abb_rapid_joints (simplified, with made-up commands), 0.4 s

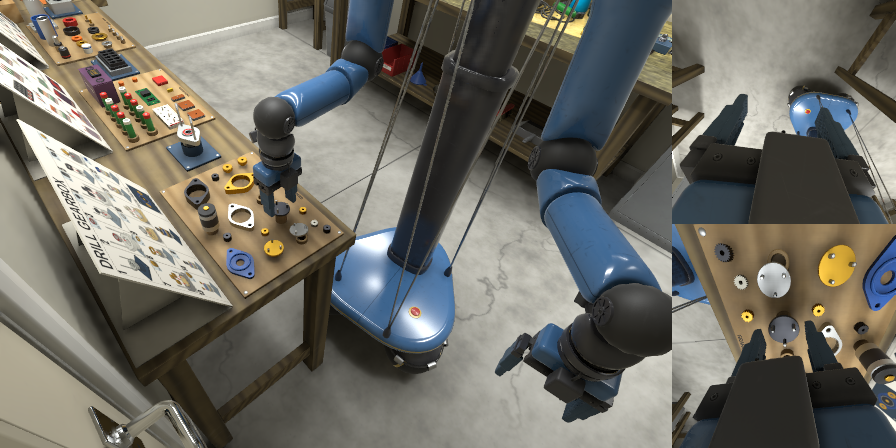R joints -4 -4 101 0 -98 -81, 411 -190 868, -1 1 -100, 100 -8 -1, 55. L joints 25 14 90 0 -104 -25, 477 404 924, 0 0 -100, 0 -100 0, 94. Torso joints 788. Base. Camera 832 242 1484, -56 -36 -75, -61 79 7
T_ROB_R: MoveAbsJ [-4.2,-3.9,101.2,0.4,-97.5,-80.9], v10, fine, tool0;
T_ROB_R: g_MoveTo 54.9;
T_ROB_L: MoveAbsJ [25.4,13.6,90.0,0.0,-103.6,-25.4], v10, fine, tool0;
T_ROB_L: g_MoveTo 94.0;
Set_torso [788.1];
Set_base [0.0,0.0,0.0];

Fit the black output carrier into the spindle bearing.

T_ROB_R: MoveAbsJ [-4.6,-4.1,99.3,0.0,-95.1,-80.6], v30, fine, tool0;
Set_base [0.0,-0.1,0.0];
